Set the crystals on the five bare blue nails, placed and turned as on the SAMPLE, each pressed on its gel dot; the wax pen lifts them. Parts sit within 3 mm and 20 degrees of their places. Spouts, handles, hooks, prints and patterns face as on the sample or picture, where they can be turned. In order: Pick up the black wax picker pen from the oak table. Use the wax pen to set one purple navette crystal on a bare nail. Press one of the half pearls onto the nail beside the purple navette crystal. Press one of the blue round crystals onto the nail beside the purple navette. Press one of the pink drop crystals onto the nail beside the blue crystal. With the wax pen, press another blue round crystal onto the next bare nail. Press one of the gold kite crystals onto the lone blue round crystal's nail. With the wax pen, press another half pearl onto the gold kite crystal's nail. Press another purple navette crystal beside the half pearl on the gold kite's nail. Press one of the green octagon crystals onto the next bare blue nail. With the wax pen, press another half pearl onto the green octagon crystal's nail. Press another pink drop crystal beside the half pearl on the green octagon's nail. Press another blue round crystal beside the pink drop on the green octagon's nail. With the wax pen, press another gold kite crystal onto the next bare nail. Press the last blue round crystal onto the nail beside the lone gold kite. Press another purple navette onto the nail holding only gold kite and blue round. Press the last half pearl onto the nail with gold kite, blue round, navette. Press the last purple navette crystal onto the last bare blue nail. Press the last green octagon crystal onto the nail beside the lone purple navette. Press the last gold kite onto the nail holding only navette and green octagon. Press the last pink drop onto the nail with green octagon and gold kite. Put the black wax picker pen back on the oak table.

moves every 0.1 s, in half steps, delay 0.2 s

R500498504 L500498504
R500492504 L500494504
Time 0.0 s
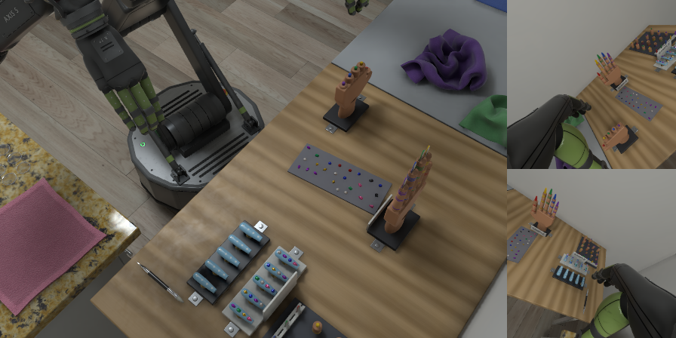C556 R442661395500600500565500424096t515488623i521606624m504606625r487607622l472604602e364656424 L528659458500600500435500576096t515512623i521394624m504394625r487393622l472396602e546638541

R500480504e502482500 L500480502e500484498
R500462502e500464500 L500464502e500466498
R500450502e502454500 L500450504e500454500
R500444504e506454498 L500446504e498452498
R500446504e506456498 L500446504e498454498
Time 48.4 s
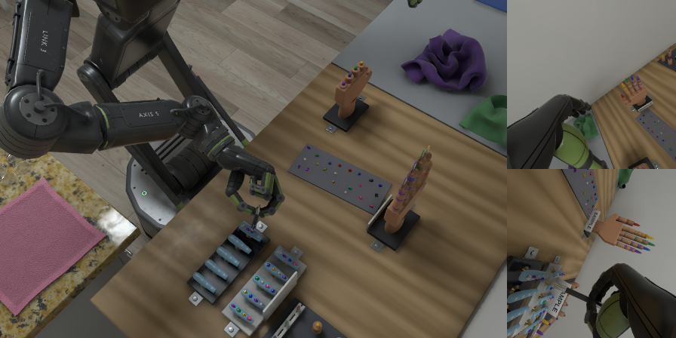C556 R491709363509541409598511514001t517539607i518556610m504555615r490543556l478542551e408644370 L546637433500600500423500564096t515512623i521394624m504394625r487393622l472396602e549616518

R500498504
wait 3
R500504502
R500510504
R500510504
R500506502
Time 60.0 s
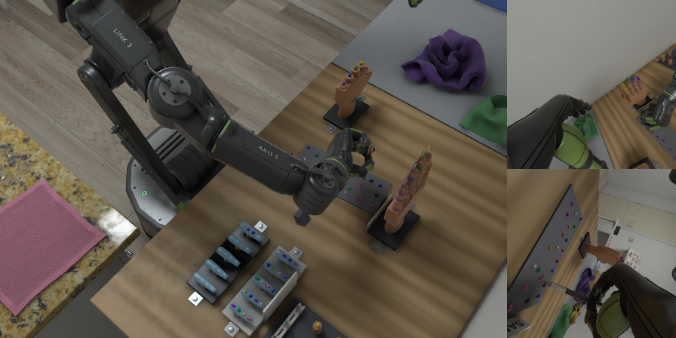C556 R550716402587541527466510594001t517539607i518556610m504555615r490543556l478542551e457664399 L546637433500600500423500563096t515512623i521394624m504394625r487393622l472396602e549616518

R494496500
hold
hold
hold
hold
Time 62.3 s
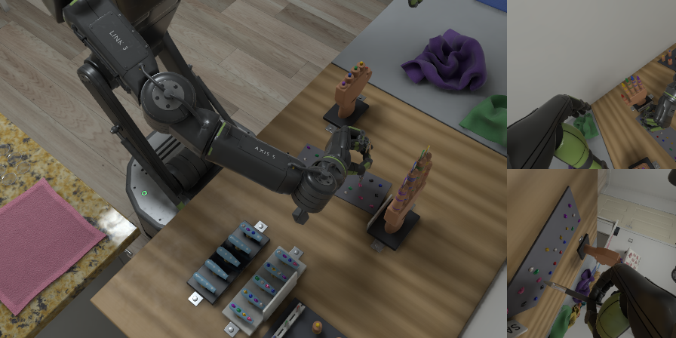C556 R549715403587541527466510594001t517539607i518556610m504555615r490543556l478542551e453665395 L546637433500600500423500564096t515512623i521394624m504394625r487393622l472396602e549616518

hold
R498498500
R500502500
R498502502
R496504504
R496506502
R496498502
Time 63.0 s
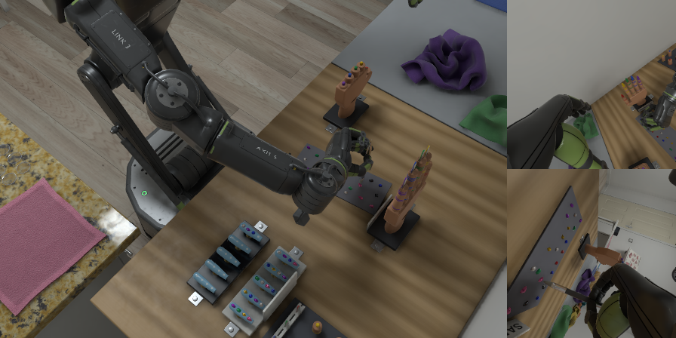C556 R550716403587541527466510594001t517539607i518556610m504555615r490543556l478542551e455665397 L546637433500600500423500563096t515512623i521394624m504394625r487393622l472396602e549616518

R494482502
R494478502
R496486502
hold
hold
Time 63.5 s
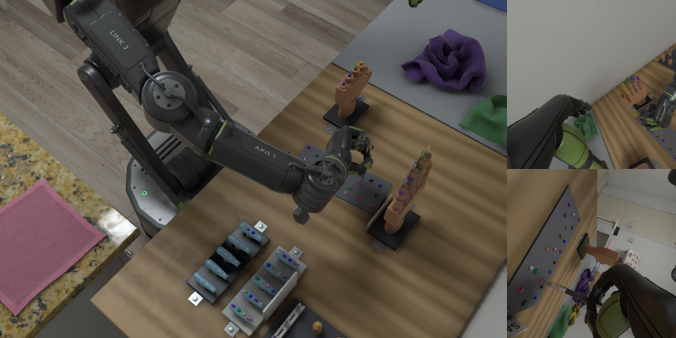C556 R550715403587541527466510594001t517539607i518556610m504555615r490543556l478542551e453665395 L546637433500600500423500564096t515512623i521394624m504394625r487393622l472396602e549616518

R496496502
R496486500498504500500
R494470498498510500500
R492462496500518500500
R488464495500528500500
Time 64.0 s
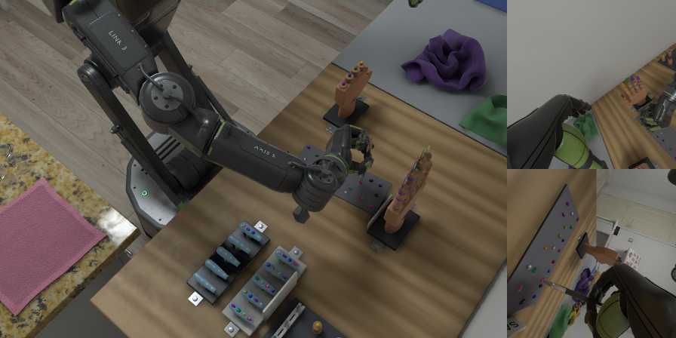C556 R550713403588542525469511594001t517539607i518556610m504555615r490543556l478542551e449664391 L546637433500600500423500563096t515512623i521394624m504394625r487393622l472396602e549616518

R484470493500536498500
R481474491500538498500
R479478489500536500500
R477482489500536498500
R475488487500536498500
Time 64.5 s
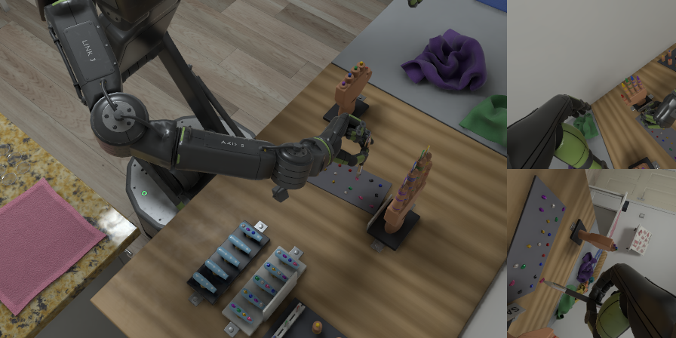C556 R546705399591542498497510599001t517539607i518556610m504555615r490543556l478542551e431661380 L546637433500600500423500564096t515512623i521394624m504394625r487393622l472396602e549616518

R475492485500536500500
R475492485500536500500
R475494487500536498500
R477496487500536498500
R477496483500538500500
